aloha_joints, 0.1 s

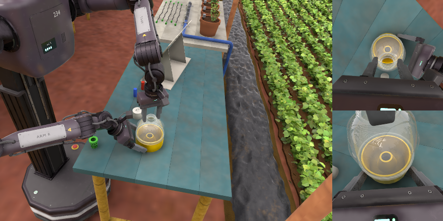R joints 28 41 -67 106 -12 -37 -124, 500 -19 26, 59 44 -67, 60 -80 0, 110. L joints 104 5 -115 74 -71 19 -67, 533 5 151, 0 0 -100, -73 -68 0, 49. Torso joints 752. Base. Camera 763 -652 802, -19 73 -66, 94 33 10
[1.807, 0.085, -2.003, 1.293, -1.235, 0.336, -1.176, 0.45, 0.493, 0.719, -1.162, 1.853, -0.216, -0.654, -2.160, 1.00, 0.752, 0.000, 0.000, 0.000]

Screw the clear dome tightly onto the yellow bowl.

[1.791, 0.093, -1.976, 1.286, -1.260, 0.316, -0.748, 0.45, 0.493, 0.720, -1.161, 1.855, -0.218, -0.655, -2.159, 1.00, 0.751, 0.000, 0.000, 0.000]
